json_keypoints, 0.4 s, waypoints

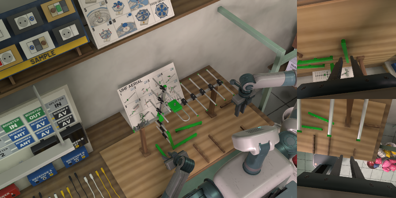R 434 -360 229, 0 0 -100, 0 -100 0, 30. L 514 93 62, 71 0 -71, 0 100 0, 32. Base. Camera -243 571 1666, 57 -30 -77, -53 -85 -6
{"right": {"points": [433.8, -359.3, 348.9, 434.0, -335.0, 228.8, 434.1, -384.8, 229.0]}, "left": {"points": [429.6, 93.4, 147.0, 514.5, 119.1, 62.2, 514.4, 67.5, 62.2]}, "base": [0.0, 0.0, 0.000]}

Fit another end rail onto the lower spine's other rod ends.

{"right": {"points": [433.8, -359.1, 349.0, 434.0, -334.8, 228.9, 434.1, -384.6, 229.1]}, "left": {"points": [429.2, 93.5, 116.8, 514.7, 119.7, 32.7, 514.8, 68.1, 32.6]}, "base": [0.0, 0.1, 0.000]}
